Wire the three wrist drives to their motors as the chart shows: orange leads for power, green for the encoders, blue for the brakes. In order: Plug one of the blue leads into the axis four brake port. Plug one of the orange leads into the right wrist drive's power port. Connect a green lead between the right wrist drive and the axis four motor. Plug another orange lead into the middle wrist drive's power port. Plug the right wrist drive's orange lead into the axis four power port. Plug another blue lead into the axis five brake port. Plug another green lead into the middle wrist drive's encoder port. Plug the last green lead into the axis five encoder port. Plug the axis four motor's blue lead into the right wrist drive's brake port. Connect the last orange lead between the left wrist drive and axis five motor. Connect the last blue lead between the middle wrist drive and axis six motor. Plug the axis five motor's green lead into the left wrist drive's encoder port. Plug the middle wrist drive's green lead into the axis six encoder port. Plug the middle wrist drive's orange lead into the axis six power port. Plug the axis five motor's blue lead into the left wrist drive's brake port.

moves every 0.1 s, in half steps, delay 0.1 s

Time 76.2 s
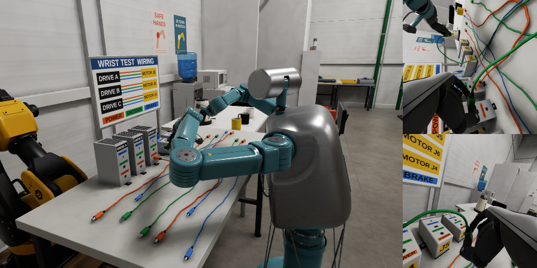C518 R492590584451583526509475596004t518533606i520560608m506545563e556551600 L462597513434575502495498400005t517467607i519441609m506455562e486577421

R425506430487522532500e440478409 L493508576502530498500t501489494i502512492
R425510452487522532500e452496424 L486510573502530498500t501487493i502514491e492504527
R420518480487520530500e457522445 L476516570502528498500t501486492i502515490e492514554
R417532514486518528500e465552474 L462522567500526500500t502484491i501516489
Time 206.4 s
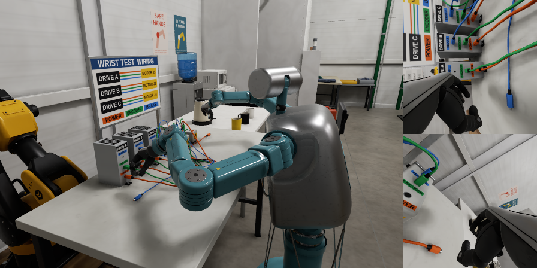C518 R511600655514589543438475574015t517525607i518568608m506543574e593564624 L435608467446571455565501424013t518473607i517434607m506457574e495586402

R511536517510476472500 L502522492498472500500
R509536514510476472500 L501522494498472500500
R510536512511476470500 L501522494500474500500
R510538512511476470500 L501524494500474500500
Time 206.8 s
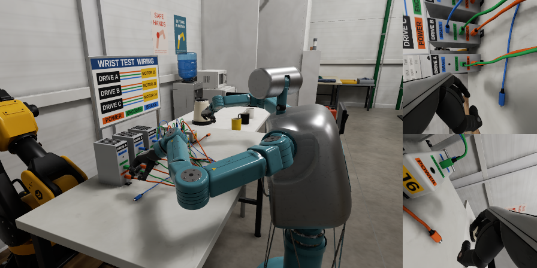C518 R514608658524582553422485560015t517525607i518568608m506543574e594566624 L436613465456571445578501438013t518473607i517434607m506457574e493588407

R511544515508476471500 L501528494498474500500
R511550517508478473500e506506501 L501530494498474500500
R513550517507482479500 L501530494498478500500
R511544515505486485500 L501528494500484500500
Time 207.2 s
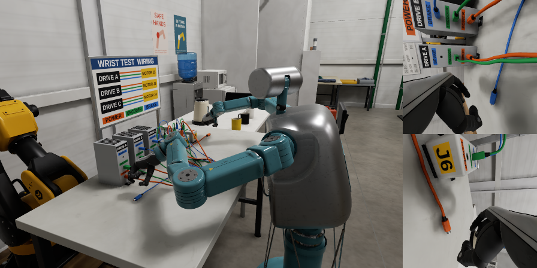C518 R516617662530573562411497546015t517525607i518568608m506543574e595568625 L437618464467571438588500453013t518473607i517434607m506457574e491591412

R508530510 L501520496
hold
R500500500500500500500
hold
hold
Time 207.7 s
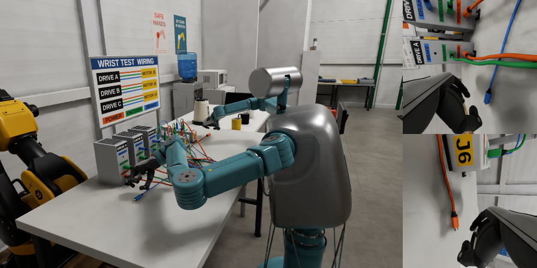C518 R517621663531571564410500543015t517525607i518568608m506543574e596569625 L437621463469571437590500456013t518473607i517434607m506457574e491592413

hold
hold
L502500500
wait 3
R489506493500504500500 L502518500
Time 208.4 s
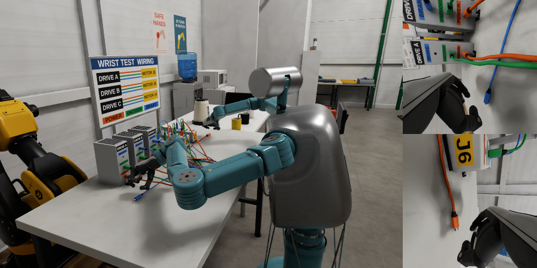C518 R517621663531571564410500543015t517525607i518568608m506543574e596569625 L437621463469571437590500456013t518473607i517434607m506457574e491592413

R476514488500508500500 L502538500500502500500
R471526485500512500500 L500550500
R474534488502514500500 L500548500e502514498
R483538492502510500500 L502536502
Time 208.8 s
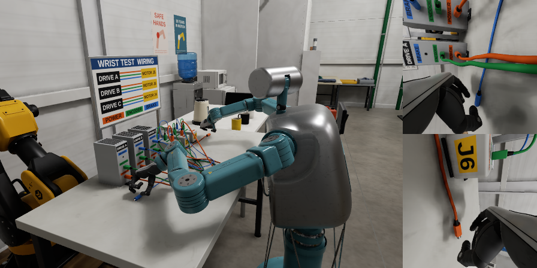C518 R512625660536571561414500550015t517525607i518568608m506543574e587571623 L437630463468571437589500455013t518473607i517434607m506457574e492596412

R494536499 L500518502
R500524500 L500506500
R502516500e496500499
R500508500 L500502500t500499499
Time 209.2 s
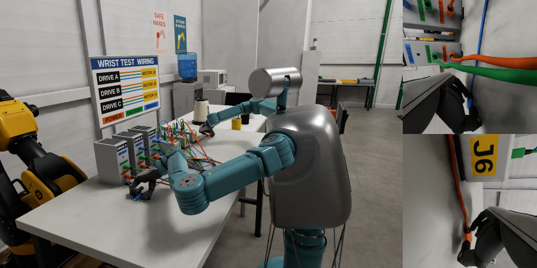C518 R512631660537570561415500552015t517525607i518568608m506543574e584573623 L437632463468571437589500455012t517473607i517434607m506457574e492596412

L500502500
hold
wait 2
Rt500505500i500495500 Lt500496500i500505500
hold
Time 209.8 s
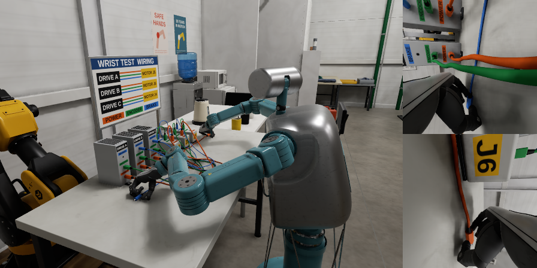C518 R512631660537570561414500552013t517526607i518567608m506543574e584573623 L437632463468571437589500455011t517471606i517435607m506457574e492597412

Ri500495500
Rt500502500i500495500 Lt500498500i500505500
Ri501495500
Rt500502500i501495500 Lt500498500i500505500
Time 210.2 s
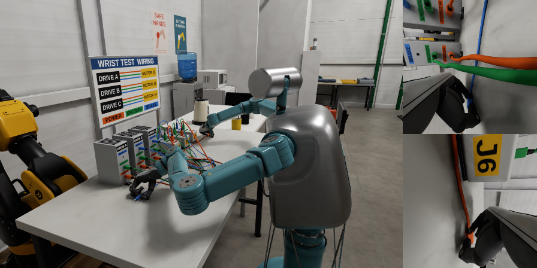C518 R512631660537570561414500552006t517531607i518561608m506543574e584573623 L437632463468571437589500455004t517467606i518440608m507457574e492596412

Rt500501498i500497498 Lt500497500i500501500
Rt501508495i502491494m500500498 Lt501496498i501505497m500500499
Rt502515492i503486491m500500497 Lt502489494i503511493m500500497
Rt502517491i503485490m500500497 Lt502485491i503516490
